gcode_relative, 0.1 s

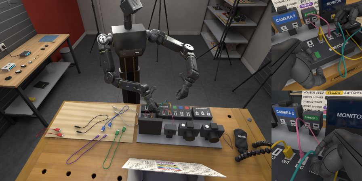R 610 127 80, 18 65 -74, 97 -26 0, 0, tips 14 29 91, 16 45 92, 6 37 63, -9 34 55, -18 33 50. L 522 285 101, -23 -46 -85, -95 29 10, 9, tips 15 -24 90, 15 -55 92, 6 -36 62, -8 -34 55, -18 -33 50. Base. Camera 1271 -134 925, -73 10 -68, 17 98 -4

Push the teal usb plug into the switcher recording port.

T1 G91 G1 X0.0 Y0.0 Z0.0 A0.0 B0.0 C0.0 S0.2
T1 M100 (thumb) 0.5 1.0 -0.8
T1 M100 (index) 0.3 -1.8 -1.6
